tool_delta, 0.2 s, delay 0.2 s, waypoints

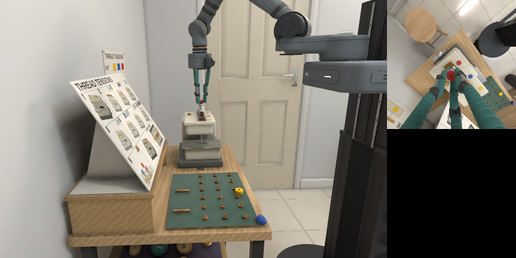R 26 171 1108, -1 100 0, 100 1 6, 24. Base. Camera 413, -1 26 96, 100 2 0

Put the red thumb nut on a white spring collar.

R500501501500500512491 B500500500
